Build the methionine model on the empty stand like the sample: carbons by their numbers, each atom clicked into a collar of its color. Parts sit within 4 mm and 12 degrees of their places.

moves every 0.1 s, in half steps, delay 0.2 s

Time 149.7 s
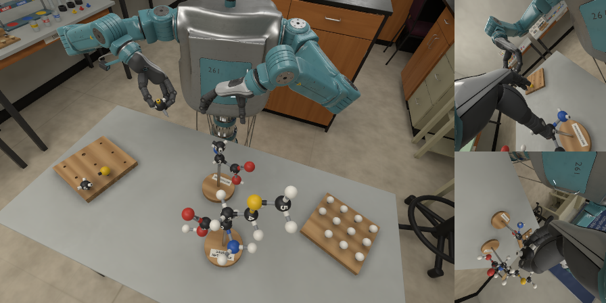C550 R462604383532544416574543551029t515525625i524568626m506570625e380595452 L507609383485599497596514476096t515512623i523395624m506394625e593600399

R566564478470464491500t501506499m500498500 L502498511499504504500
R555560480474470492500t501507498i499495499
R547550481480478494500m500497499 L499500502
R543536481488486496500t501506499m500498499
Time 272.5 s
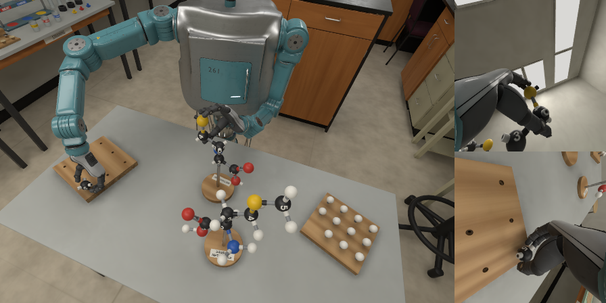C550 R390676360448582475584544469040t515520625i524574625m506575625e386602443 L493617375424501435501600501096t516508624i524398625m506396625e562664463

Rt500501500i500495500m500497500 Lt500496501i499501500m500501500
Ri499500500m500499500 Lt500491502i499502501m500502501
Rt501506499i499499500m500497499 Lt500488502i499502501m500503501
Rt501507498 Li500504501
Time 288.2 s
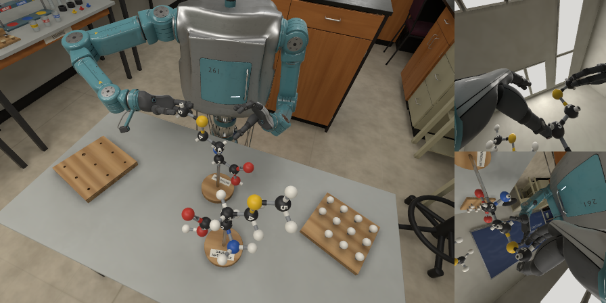C550 R475607382572468439569533564043t515518625i524576626m506576626e381601453 L518617380422501437501600501096t515511623i524396625m506395625e581664471

R491520528509506497500 L478480507488524499500
R508528527515508496500 L456462518483536496500
R529538528519510496500 L434446532481544492500e526484406
R556550524524512497500 L416438547479548485500e529472388
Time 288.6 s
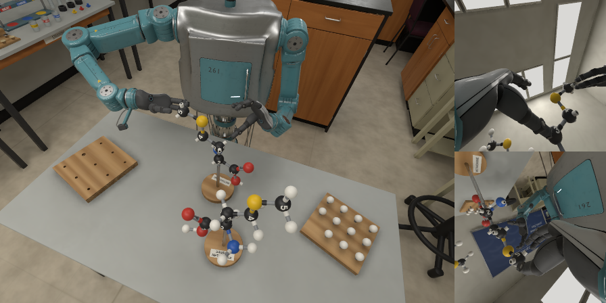C550 R472610387570469436571530563043t515518625i524576626m506576626e379601458 L515615382417499444501600497096t515511623i524396625m506395625e582664466

R577558519526514498500 L407436557480550479500e523458375
R589564515527512499500 L401442565481548472500e517442366
R595566514529512501500 L401452570481544465500
R597566514529510503500 L408466570484540457500
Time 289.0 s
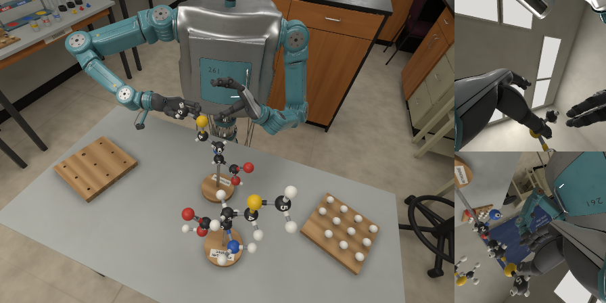C550 R482620391564478426577519561043t515518625i524576626m506576626e380607458 L498603392403502474507598482096t515511623i524396625m506395625e587658444

R597566514528510505500 L416476566484532453500
R598566517527508507500 L424490554485524448500
R598566517527508507500 L432498543484516445500
R598566520529506508500 L443504529484504443500e485330409
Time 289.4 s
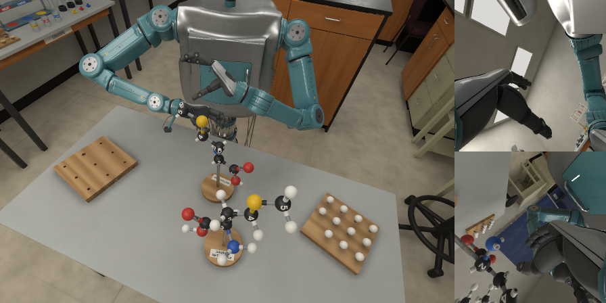C550 R502635393558494418582508557043t515518625i524576626m506576626e390623449 L479596407404529500527590465096t515511623i524396625m506395625e588640416

R598564524529506511500 L453508516484494443500e477324431
R597560528528504512500 L464508499485484444500e472332456
R596560530530502513500 L472504488485476448500
R597558533532502517500 L480498476483468454500
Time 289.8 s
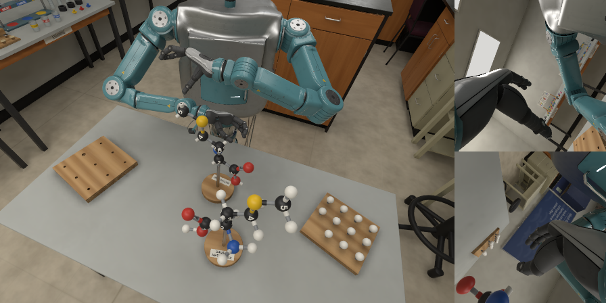C550 R522649397553514416584501554043t515518625i524576626m506576626e408640443 L467598413423564499557568454096t515511623i524396625m506395625e584607397

R595554534532500520500 L487492469481462460500
R583542531531498519500e591512473 L493488468483460469500
R565530523526496518500e574498471 L497486473484460477500
R540516513523496516500 L498488482487466486500
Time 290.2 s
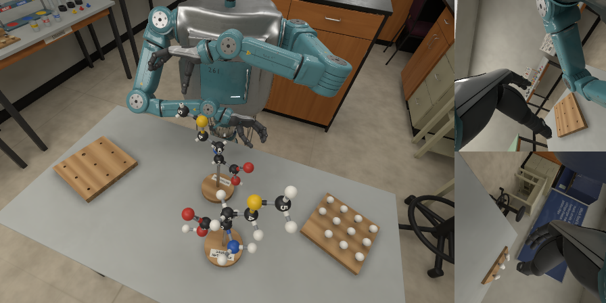C550 R542662404549538421585499552043t515518625i524576626m506576626e428648439 L464599408452585477585538463096t515511623i524396625m506395625e576579395

R521506505518496513500 L501490488490474493500
L501496496492484497500
R503500499503498502500
L500500500500500500500
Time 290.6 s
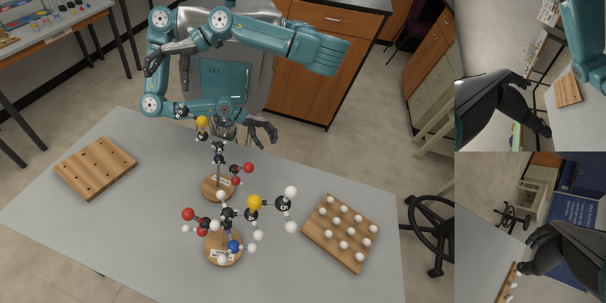C550 R552667407545555430584499554043t515518625i524576626m506576626e440646432 L464597403470586459595525483096t515511623i524396625m506395625e570568397

L500500500
R500500500
hold
hold
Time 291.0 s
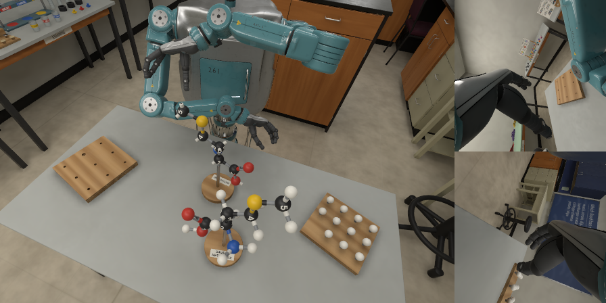C550 R552667407545557432584499555043t515518625i524576626m506576626e440645431 L464597403472586457596524485096t515511623i524396625m506395625e570567397

B500503498
B501511494
B503523489
B505534483
B507544478
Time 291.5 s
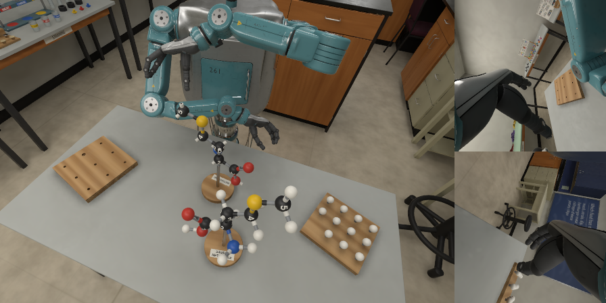C550 R554667406545557431584499554043t515518625i524576626m506576626e442645432 L465597403471586457596524483096t515511623i524396625m506395625e571567396

B509552473
B510558470
B511562468
B511564467
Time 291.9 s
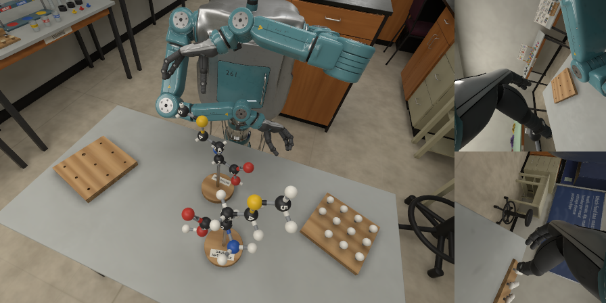C550 R568667398540557428588499548043t515518625i524576626m506576626e456645431 L479597401468586460594524477096t515511623i524396625m506395625e582567388

B510563468
B510560469
B509555471
B508548475
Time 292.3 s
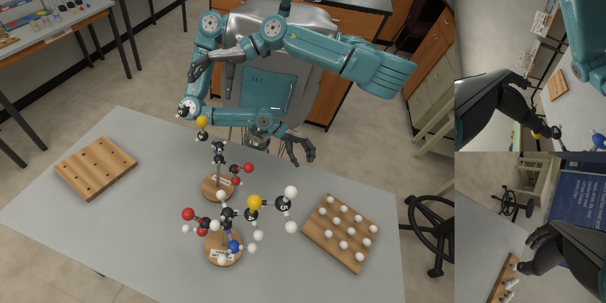C550 R586667385532557424592499539043t515518625i524576626m506576626e477645429 L498597396464586463591524468096t515511623i524396625m506395625e599567373

B506539480
B505529485
B503518491
hold
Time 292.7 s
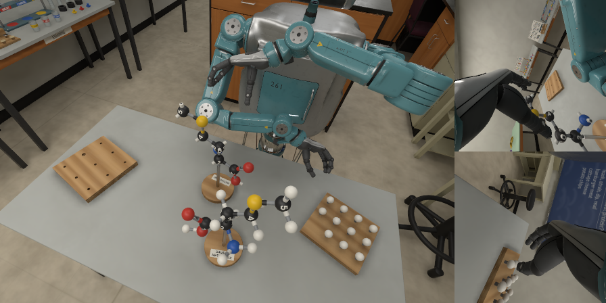C550 R598668374527557422595499532043t515518625i524576626m506576626e494645426 L511597392461586466589524461096t515511623i524396625m506395625e611567361

hold
hold
hold
hold
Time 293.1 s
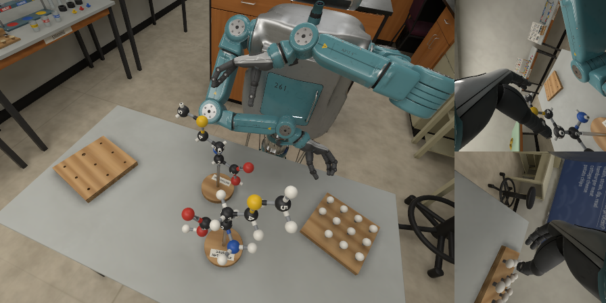C550 R599667372526557422595499531043t515518625i524576626m506576626e497645425 L512597391461586466588524460096t515511623i524396625m506395625e613567358

hold
hold
R505508486t500505500i500496500m500496500 L474496489498500499500t500501500i500498499m500499500
R511518471t500505499i500498499m500498499 L445494477
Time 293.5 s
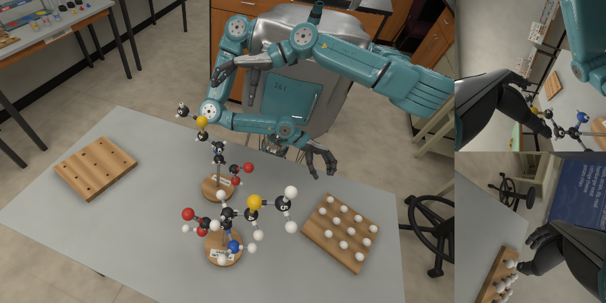C550 R599667372526557422595499531043t515518625i524576626m506576626e497645425 L513597391461586466588524460096t515511623i524396625m506395625e613567358

R511522464t500509499i500496499m500496499 L425496468499500497500
R511520464497500501500t500501500i500499500m500499500 L419498466498500496500
R510518468t500503500i500498500m500498500 L425502468
R509518472t500498500i500499500 L437508471e456500521
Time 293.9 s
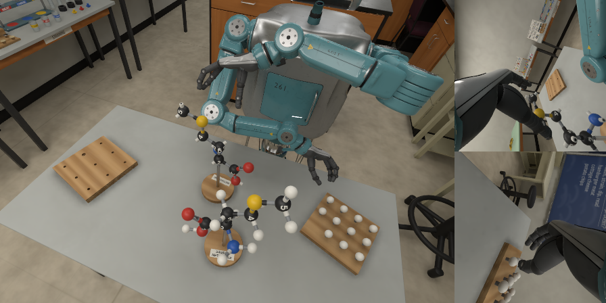C550 R601671367526557422595499531033t515524624i524573625m506572625e499644423 L501596386463586466589522460096t515512623i524398626m506394625e606567360

R507516476t500498500i500499500 L455518474e474492516
R508514478 L470522479497500501500e483498510
R506508487 L485518490e492502504
Le494504501
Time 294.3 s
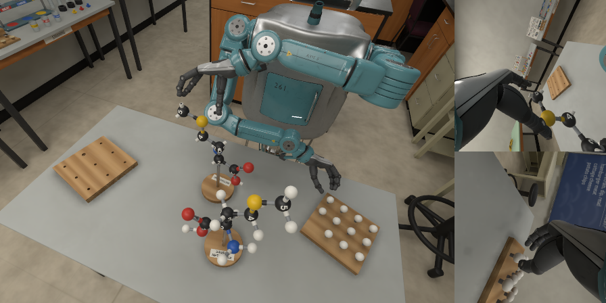C550 R603674361526556421595500531033t515523624i524571625m506571625e503643420 L489598380464586465589521460096t515512623i523399626m506394625e597567365

L500500500
R499500502
hold
hold
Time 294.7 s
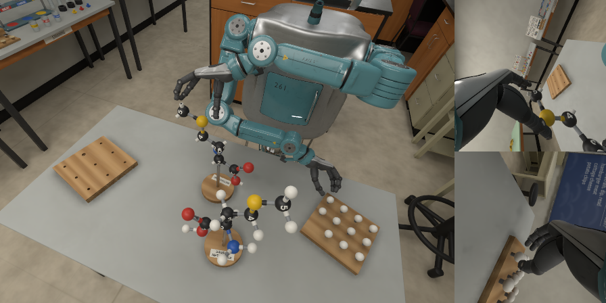C550 R603675360526556421595500531034t515522624i524571625m506571625e504642419 L488600380464586464589521459096t515512623i523399626m506394625e595568365

hold
R502508490 L495512494
R506516480 L488524489
R509518477 L487530486
R508514478 L489526488
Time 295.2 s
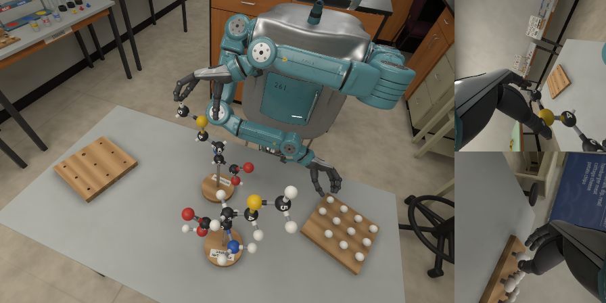C550 R603676358526556421595500531034t515522624i524571625m506571625e504642419 L487602379464586464589521460096t515512623i523399626m506394625e595568365

R504508488 L495516494
hold
R500502500 L500500500i500495498
hold
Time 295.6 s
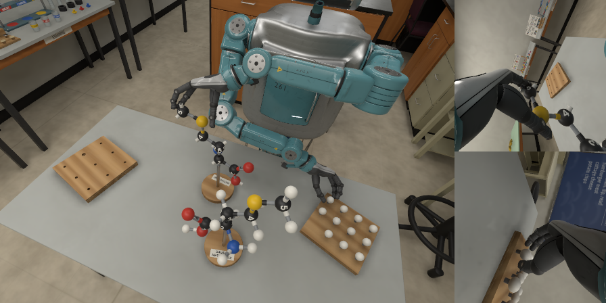C550 R605679355526556421595500531034t515522624i524571625m506571625e507640416 L486606377463586464589521459096t515512623i523399626m506394625e593572365

R500500500
hold
Li501496499
L497500501
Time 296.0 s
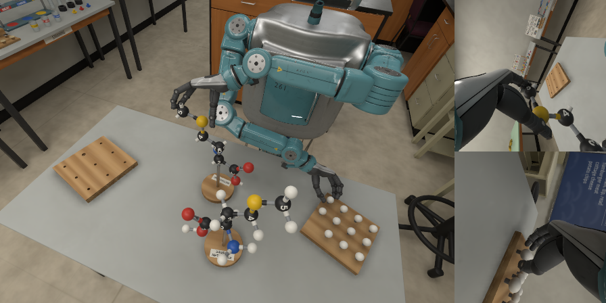C550 R605679355526556421595500531034t515522624i524571625m506571625e507640416 L486606377463586464589521459096t515512623i523398625m506394625e593572365

hold
hold
hold
R501502498t500502500i500498500m500498500 L500502500t500497501i500502501m500503500
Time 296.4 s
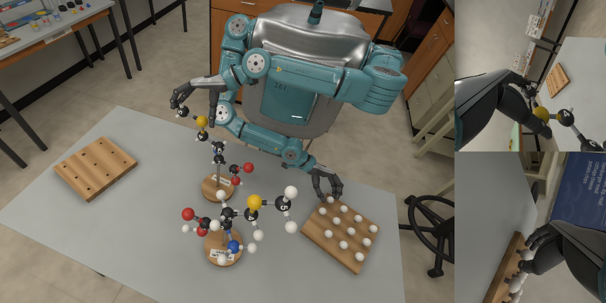C550 R605679355526556421595500531034t515522624i524571625m506571625e507640416 L485606377464586464589521460096t515512623i524394624m506394625e593572365

R501504496t500508500i500492500m500492500 L498504499t500491501i500508501m500508500
R502502497t500501500i500500501m500500501 Lt500488501i500511501m500512500
Rt500505499i500498499m500498499 Lt500496501i500501500m500502500
R500500500t500502500i500496500m500497500 Lt500494502i499500500m500500501
Rt500503500m500495500 Lt500493502
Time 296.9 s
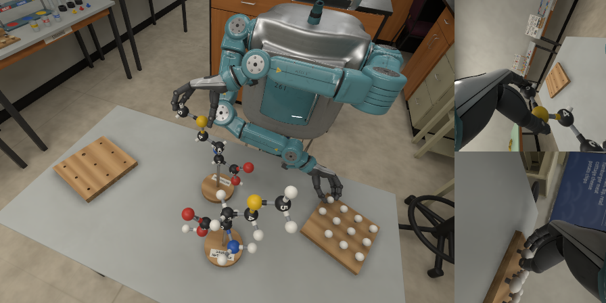C550 R605679354526556421595500531027t515526624i524568626m506568625e507640416 L485606377463586464589521459090t515506624i524402626m506401625e593572365

Rt500502501 Lt500491502i499504501m500504500
Rt500499500i500499500m501500500 Lt500493501m500505500
Rt500504499i500498499m500499499 Li500504500m500505500
Rt501508498i499497499m500497499
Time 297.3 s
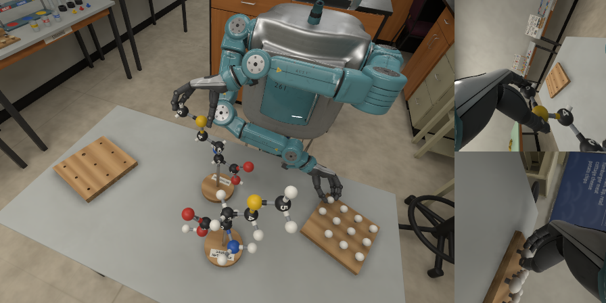C550 R605679354526556421595500531021t515528625i524564626m506564625e507640416 L485606377463586464589521460090t515505625i523400626m506400626e593572365

hold
Rt500506499 Lt499492501
Rt500504499
hold
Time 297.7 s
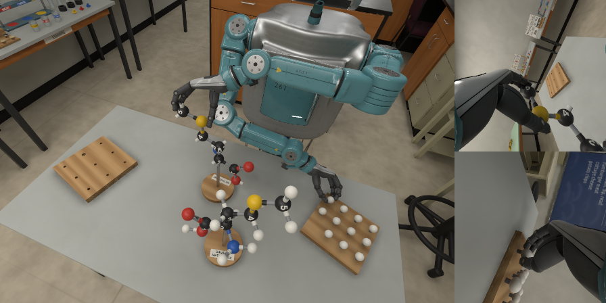C550 R605679354526556421595500531019t515530624i524563625m506564625e507640416 L485606377464586464589521460089t516505625i524402626m506401626e593572365

hold
hold
hold
hold
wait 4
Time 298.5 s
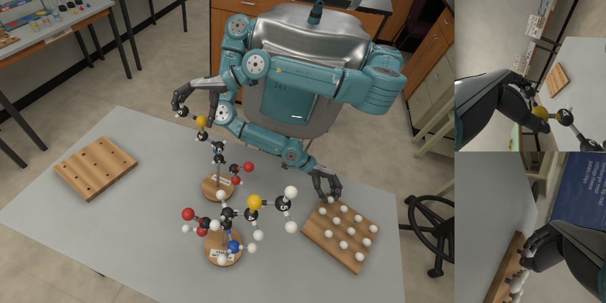C550 R605679354526556421595500531019t515529624i523563625m506564625e507640416 L485606377463586464589521460089t515505624i524401626m506401626e593572365

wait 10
Lt498493502
hold
Lt499492501
L498502499500502500500m501503500
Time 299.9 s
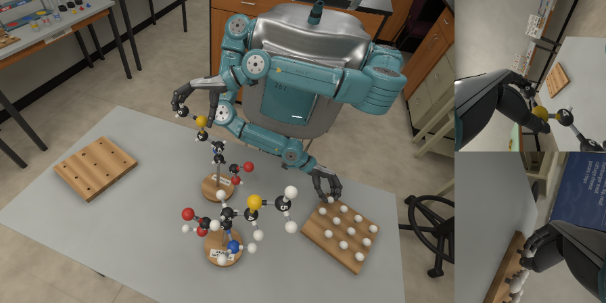C550 R605679354526556421595500531019t515529624i523563625m506564625e507640416 L485606377463586464589521460089t515506625i524402626m506401626e593572365

hold
Lt499493501
Lm500504500
hold
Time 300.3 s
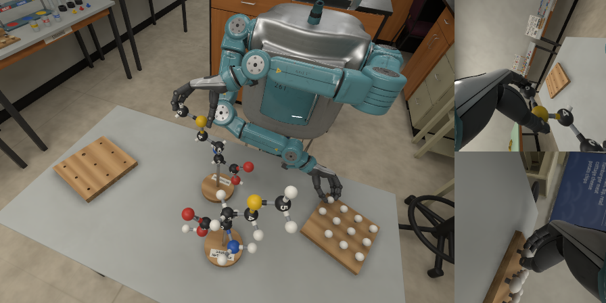C550 R605679354526556421595500531019t515529624i523563625m506564625e507640416 L485606377463586464589521459089t515505625i524401626m506401625e593572365

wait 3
L502502501487496505500
L502504504476494510500m501503500
L502502504482496509500t499494501e504488501
hold
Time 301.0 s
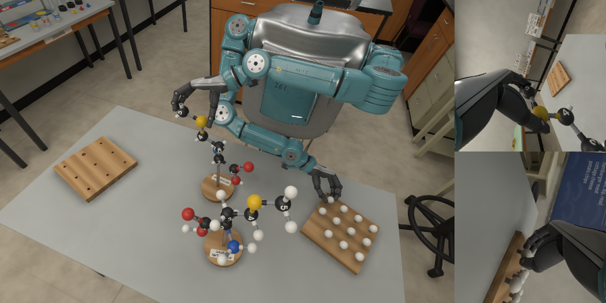C550 R605679354526556421595500531019t515529624i523563625m506564625e507640416 L485606377462583459589521459089t515505624i524401626m506401625e593572365

L498500499t500494501
Lm500503500
hold
hold
hold
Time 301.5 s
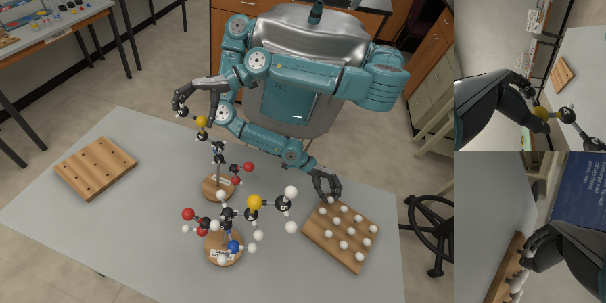C550 R605679354526556421595500531019t515529624i523563625m506564625e507640416 L485606377460579454589521459090t515505624i524402626m506401625e594570365

hold
hold
hold
hold
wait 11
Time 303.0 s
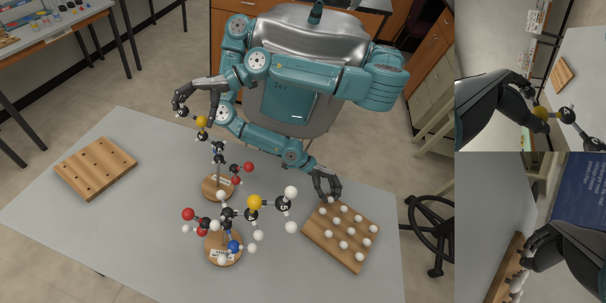C550 R605679354526556421595500531019t515529624i523563625m506564625e507640416 L485606377460579454589521459090t515506624i524402626m506401625e594570365

Lt500494501
hold
hold
hold
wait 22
